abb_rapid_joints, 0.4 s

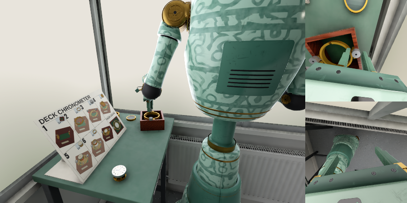R joints -10 2 -16 121 54 -142 54, 263 -171 159, 1 0 -100, 28 -96 0, 110. L joints -12 17 17 100 57 -112 103, 265 414 88, 1 0 -100, 98 -18 1, 36. Torso joints 586. Base. Camera -682 196 517, 91 19 -36, 20 -98 -2
T_ROB_R: MoveAbsJ [-10.5,2.3,-15.7,121.4,54.3,-141.8,54.4], vmax, fine, tool0;
T_ROB_R: g_MoveTo 110.0;
T_ROB_L: MoveAbsJ [-12.4,16.9,17.0,100.2,56.6,-112.1,103.5], vmax, fine, tool0;
T_ROB_L: g_MoveTo 35.8;
Set_torso [585.8];
Set_base [0.0,0.0,0.0];

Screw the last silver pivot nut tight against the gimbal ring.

T_ROB_R: MoveAbsJ [-10.4,2.2,-15.6,121.3,54.4,-141.8,54.4], vmax, fine, tool0;
T_ROB_L: MoveAbsJ [-14.0,23.9,10.8,100.1,60.1,-108.0,80.8], vmax, fine, tool0;
T_ROB_L: g_MoveTo 8.9;
Set_base [0.2,0.1,0.0];
